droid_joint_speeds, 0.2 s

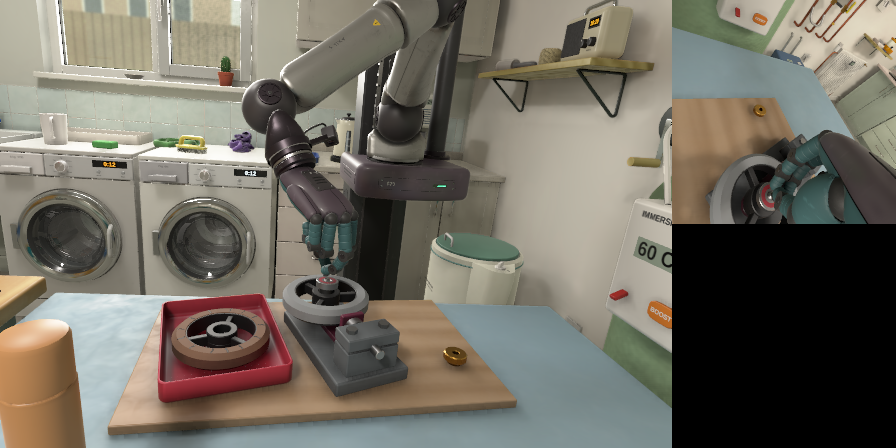R joints 10 54 -44 88 -100 -72 57, 535 -228 110, 1 1 -100, 77 64 1, 0, tips 16 45 121, 23 55 124, 7 53 123, -10 40 63, -21 39 58. Torso joints 633. Camera 1079 -318 330, -95 17 -28, 16 99 7

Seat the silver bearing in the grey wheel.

[0.00, 0.00, 0.00, 0.00, 0.00, 0.00, 0.00, 0.93, 0.000, 0.000, 0.000, -0.001, 0.007, -0.002, 0.001, -0.007, 0.000, 0.000, 0.000, 0.000, 0.000, 0.000, -0.007, 0.000]
